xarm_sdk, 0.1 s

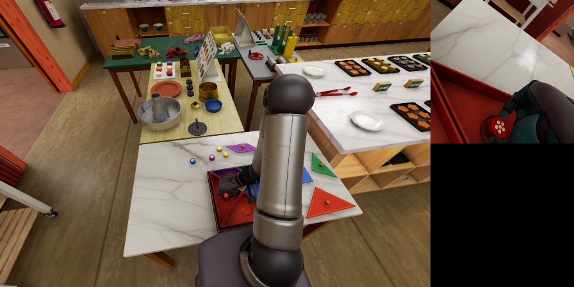R 354 36 43, 0 0 -100, 23 97 0, 15, tips 15 26 125, 15 69 125, 6 44 67, -10 41 60, -21 40 54. Base. Camera 18 141 825, 64 -10 -76, -16 -99 0
arm.set_servo_cartesian([353.8, 35.9, 42.6, 179.9, 0.1, 166.7])
arm.set_gripper_position(137)
arm.move_thumb(15.1, 26.3, 124.6)
arm.move_index(15.0, 69.0, 125.4)
arm.move_middle(6.1, 44.4, 67.2)
arm.move_ring(-9.6, 40.8, 59.8)
arm.move_little(-21.3, 40.5, 54.2)
base.move(0.0, 0.0, 0.0)

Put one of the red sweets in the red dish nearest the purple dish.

arm.set_servo_cartesian([354.1, 35.9, 42.4, 179.9, 0.1, 166.7])
arm.set_gripper_position(166)
arm.move_thumb(15.1, 23.0, 124.6)
arm.move_index(15.3, 72.3, 125.3)
arm.move_middle(6.0, 44.4, 67.1)
arm.move_ring(-9.7, 41.0, 59.6)
arm.move_little(-21.0, 40.4, 54.1)
base.move(-0.1, 0.2, 0.0)
